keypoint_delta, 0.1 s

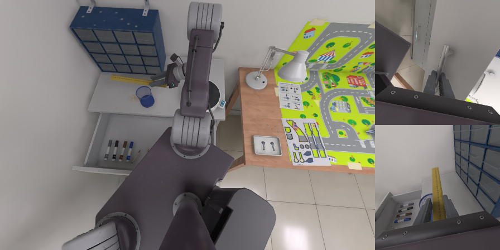R -177 636 503, -89 45 7, 8 1 100, 31. L -212 890 20, 34 55 77, 4 -82 57, 12. Camera 937, 0 92 38, 100 0 0

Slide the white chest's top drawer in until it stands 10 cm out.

R499523540505507541502505480 L500500500500510493501491506
